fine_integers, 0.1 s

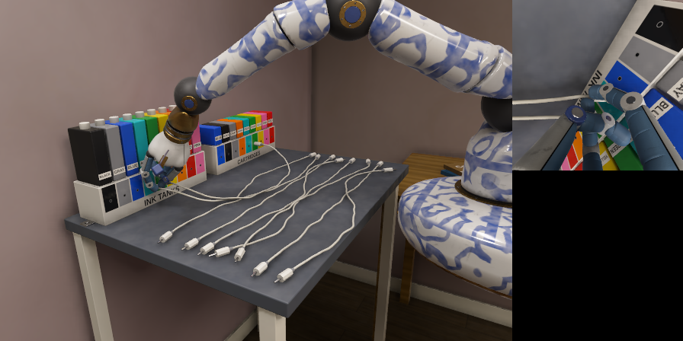R 720 281 60, 56 3 -83, 83 4 56, 21, tips 0 28 102, 9 -9 143, -8 -11 142. Base. Camera 36 803 352, 57 -76 -31, -81 -59 -4
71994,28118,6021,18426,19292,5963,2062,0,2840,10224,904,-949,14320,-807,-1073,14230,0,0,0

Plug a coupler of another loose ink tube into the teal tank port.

70655,28033,5601,18369,19213,6060,0,0,2845,10219,279,372,14547,245,18,14202,52,7,-8
